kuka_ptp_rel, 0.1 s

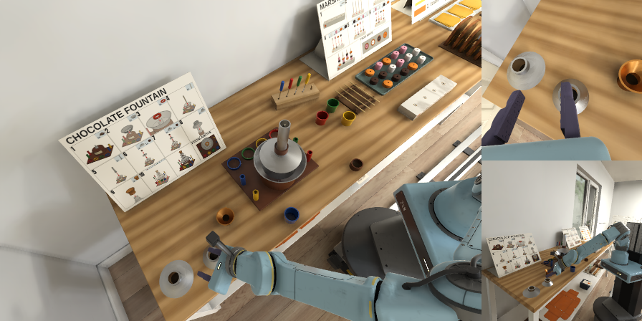R joints -38 63 -44 85 118 -3 116, 779 76 870, 74 -34 -58, -41 -91 0, 52. Torso joints 489. Camera 659 190 1555, 4 -50 -87, -100 4 -7

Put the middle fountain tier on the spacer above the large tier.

PTP_REL {A1 4.09, A2 1.16, A3 6.11, A4 -6.14, A5 0.77, A6 -4.66, A7 -2.56}
